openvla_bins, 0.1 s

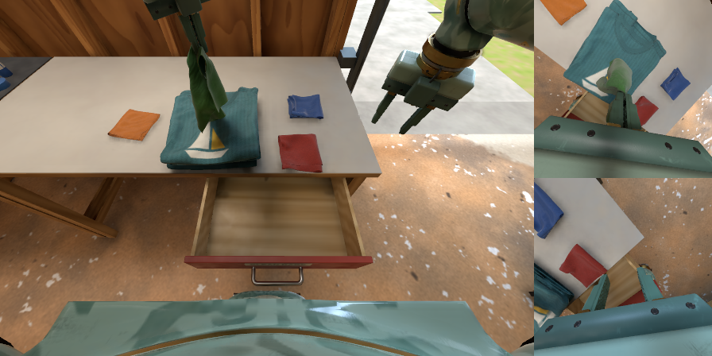R 263 -119 400, -1 46 89, 86 45 -22, 49. L -131 -256 364, 0 30 95, 87 -47 15, 3. Base. Head 0 57. Camera 1289, 0 -54 -84

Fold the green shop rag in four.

128 128 128 128 128 128 113 128 128 128 128 128 128 11 129 133 128 128 128
